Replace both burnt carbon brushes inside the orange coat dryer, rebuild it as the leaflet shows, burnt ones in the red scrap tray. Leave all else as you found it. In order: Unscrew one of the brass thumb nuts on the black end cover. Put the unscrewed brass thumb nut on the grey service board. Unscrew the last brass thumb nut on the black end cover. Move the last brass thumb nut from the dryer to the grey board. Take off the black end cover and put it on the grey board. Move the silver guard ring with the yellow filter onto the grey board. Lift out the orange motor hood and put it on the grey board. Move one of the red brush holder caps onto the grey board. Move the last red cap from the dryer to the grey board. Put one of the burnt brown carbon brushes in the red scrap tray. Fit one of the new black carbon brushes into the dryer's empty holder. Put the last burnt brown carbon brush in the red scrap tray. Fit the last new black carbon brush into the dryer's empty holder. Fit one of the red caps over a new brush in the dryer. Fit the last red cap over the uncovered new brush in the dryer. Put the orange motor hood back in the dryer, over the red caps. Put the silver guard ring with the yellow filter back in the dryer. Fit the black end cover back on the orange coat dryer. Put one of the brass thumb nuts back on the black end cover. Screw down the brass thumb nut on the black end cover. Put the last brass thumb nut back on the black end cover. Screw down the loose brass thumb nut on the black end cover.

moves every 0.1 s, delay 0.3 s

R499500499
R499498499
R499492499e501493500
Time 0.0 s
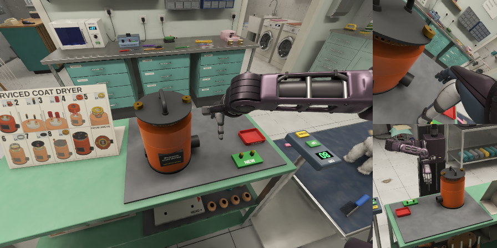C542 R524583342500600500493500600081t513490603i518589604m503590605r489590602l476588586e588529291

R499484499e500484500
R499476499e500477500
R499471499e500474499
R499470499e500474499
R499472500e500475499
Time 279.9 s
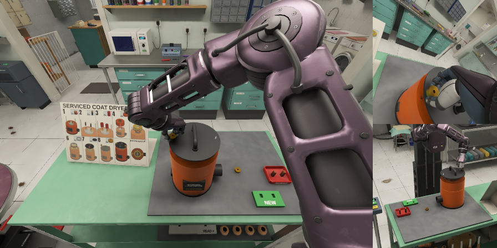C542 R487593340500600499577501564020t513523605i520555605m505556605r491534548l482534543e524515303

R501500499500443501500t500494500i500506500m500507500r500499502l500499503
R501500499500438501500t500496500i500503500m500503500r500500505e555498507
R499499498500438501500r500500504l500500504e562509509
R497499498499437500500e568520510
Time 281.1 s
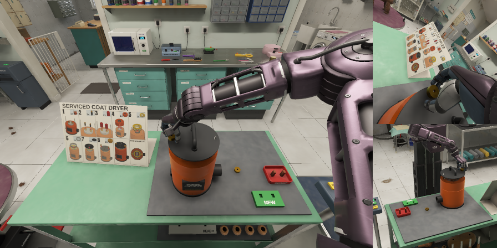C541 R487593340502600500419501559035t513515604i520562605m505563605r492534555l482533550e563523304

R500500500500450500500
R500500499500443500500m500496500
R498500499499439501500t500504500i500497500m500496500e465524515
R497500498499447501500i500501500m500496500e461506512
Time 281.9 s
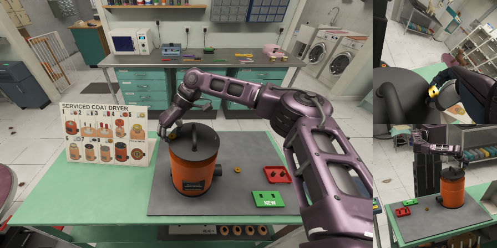C542 R487593340500600499416499446025t514520605i520559605m505557605r492534555l482533550e556549313

R498499499501502499500t502524490i499490497m500489495
R498499499501519499500t502525490i499489497m500487495r500500498l501500498
R498500499501541499500r500500498e531486490
R498499499501555500500t501525491r500500498l500500498
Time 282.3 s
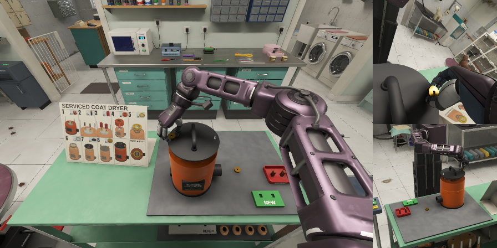C542 R487593340500600500417500445019t514524604i520555604m505556604r492534553l482533548e555548313

R498500499501558500500r500500498l500500498e525461484
R498500500500553501500
R499500500500545501500t501524490i498491497m499489495r500500498l500501498e497449485
R499499500500541501500t501522492i498492498m499489496r500501498
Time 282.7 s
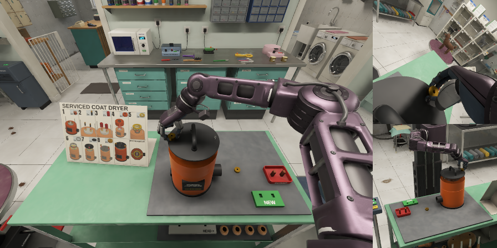C541 R487593340502600501400502505018t514524604i521554605m506555605r492534550l482533545e566540309

R499500499500540500500t501521493i498493498m499490497e485466491
R499500499499543500500t501522492i498492497m499489496l500501499e491493500
R499500500500546500500t502520493r500501499e491506506
R500500501501551500500
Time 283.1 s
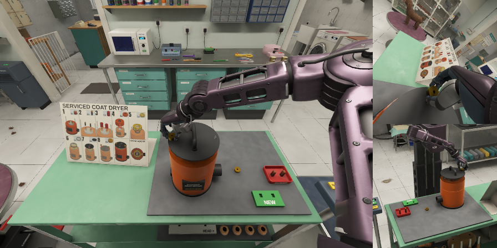C541 R487593340501600500419501558019t513524604i520555605m505556605r492534548l482534544e563522304

R499500500501557500500t502522492i499490497m500488495e464494507
R499500500501561500500t501524491i499489497m500488495r499501499e450486504
R499500499500562500500e441481498
R500500499500562500500t501524490e435479491
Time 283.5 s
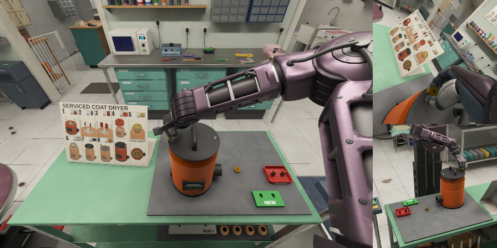C541 R487593340501600499473501596019t515524604i520555605m505556605r492535547l482535543e555522306

R500500499500562500500t500522492i498491497m500489496e434483487
R500499499501562499500t500510497i499496499m500495498e440494489
R501500499500560499500t500499500i500501500m500501500e442499486
R501500498500528500500t500498500i500503500m500503500
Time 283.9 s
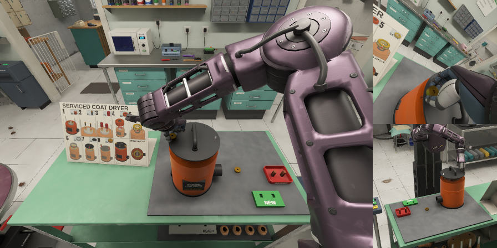C542 R487593340500600499562501578019t514524604i520555605m505556605r491536547l482535543e532515304

R500499498500484500500t500496500i500505500m500505500e513498502
R501499498500450500500t500494500i500507500m500506500r500500501l500500501
R501499499500439501500t499494500i500506500r500498505l500498505
R500499498500438501500t499497500i500502500m500502500r500499504l500499504e557502507
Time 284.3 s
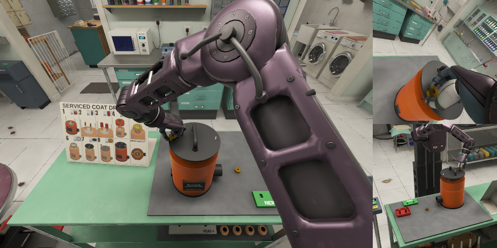C541 R488593340501600499576500565026t514520604i520559605m505560605r491536547l482535543e521514301

R498500498500438500500t499499500r500499506l500499502e566515511
R498500499500438500500l501499502
R499500499500437501500r500499504l501499502
R499499498500442501500r500500502
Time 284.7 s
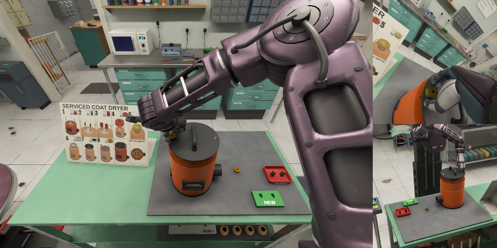C541 R487593340501600499514500599034t513516604i520562605m505563605r491534552l481533547e541515304

R499499498500449501500l500500501e531508495
R499499499500453500500l500500501
R498499500500456501500e523525504
R498498501500458501500e526547511
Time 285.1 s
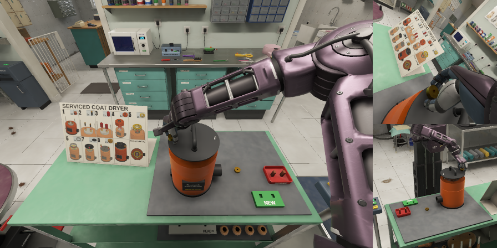C542 R487594339501600499441501580034t513516604i520562605m505563605r491534555l482532549e559520304

R499499501500458501500t499504500i500497500m500496500e521561514
R500500500500453500500t499505500e507562514
R500500499500446500500i500496500m500496500
R499500499500441500500t500504500i500497500m500496500
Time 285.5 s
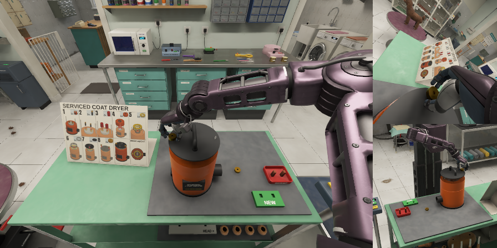C542 R487593340501600500406501535032t513517604i520561605m505562605r491534555l482532549e567535307

R498500499500441501500t500504500i500497500m500496500
R498500498500474501500t501500500i499501500m500501500
R499500498500519500500t501508498i499497500m500497499r500500499e514492495
R500500498501550499500t501519494i499492498m500493497r500500497l501501498
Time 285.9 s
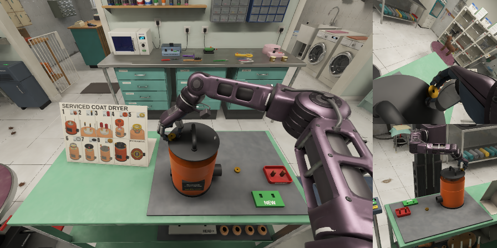C542 R487593340501600500407501462023t513522604i520558605m505557605r491534555l482532549e560551312

R500499498501557500500t502526491i499488497m500489496
R498499498501555500500t504523491
R498499498500552501500t506523491i498486496m499488495r500500498l501500498
R498499497500549501500r500500498
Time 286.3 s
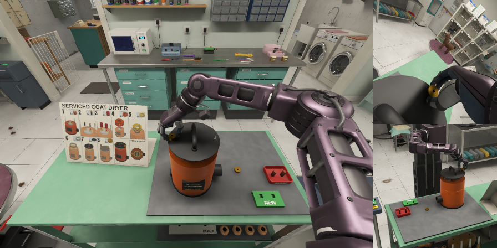C542 R487593340502600500400502504019t510525604i520557605m505556604r491534553l482533548e567545309

R498499497501551500500r500500498l500500498e491481499
R498499498501554500500m500489496r500500498l500500498
R497499499501558500500e469487507
R497499498501560500500t507523491r500501498l500501498e454474505
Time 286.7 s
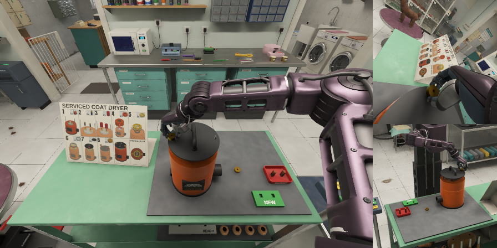C542 R487593340501600499425502566018t510525604i521557605m504555604r491534551l482533546e567534306

R497499498501562499500e438459498
R497499499502563499500e427452489
R498499499502563499500t507524491r500501498l500501499e424459483
R498499500502562499500e430476484
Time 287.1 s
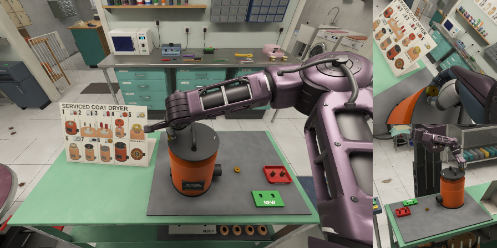C542 R487594340500600498495502600018t511525604i521556605m505555604r492535549l482534544e551526308

R499499500501563499500e438492487
R499499500501561499500e440497484
R499499500501544499500e455498485
hold
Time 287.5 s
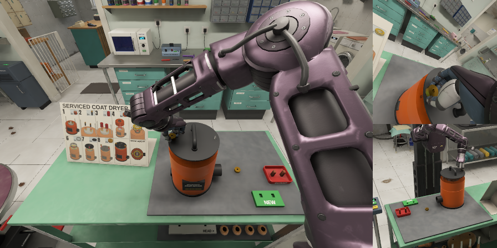C541 R487594340500600499578501563018t512525604i521557605m505554604r492535547l482535543e526515303

R500499501501506500500t506522492m500491497r500501500
R500499501t506521493
Rt505518494i497488496m500493497
Rt503511497i498493498m500496498
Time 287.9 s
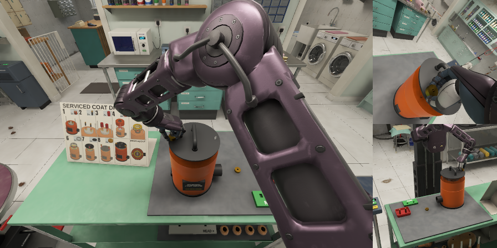C541 R487593340500600499593501538018t513525604i521557605m505554605r492536547l482535543e514515300

Rt500502500i500499500m500499500
R500500500t500499500i501502500m500502500
Rt500497500i501504500m500504500
Rt501493500i500507500m500508500r500499501l500500501
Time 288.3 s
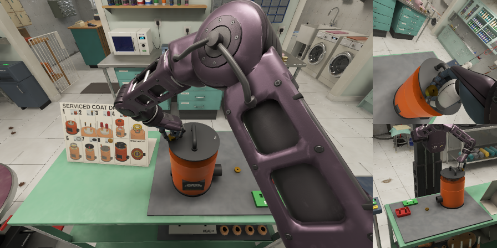C541 R487593340500600500593500538021t512523605i520558605m504555605r492536547l482535543e514515300

Rt501492499i500505500m501508500r500498503
Rt500495500i499502500m501504500r500497504l500499503
R499500499r500499505l501498505
hold
R499495499r500501503l500500503
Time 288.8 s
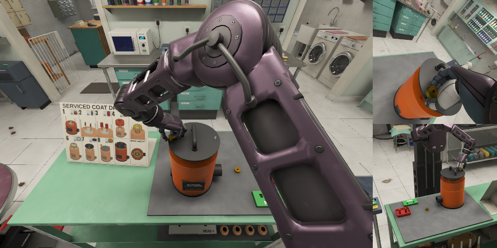C542 R487594340500600500593500538035t513516604i521564605m505563605r492535549l481535543e514515299

R500482499t500501500r500500502l500500501e497487490
R500472499500495500500t500499500i500501500m500502500l500500501
R501470498500483500500r500500501l500500501e516480491
R504475498500472500500r500500501e534485500
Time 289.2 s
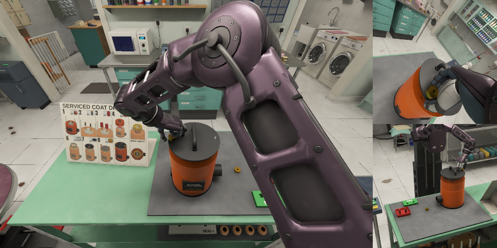C542 R487591340500600500593500538036t513515605i520563605m505563605r492534554l482533548e514514298

R509481499500467500500e542486501
R515486500500466500500e543485497
R521491500500465500500e549488497
R525495499500466500500e555493498
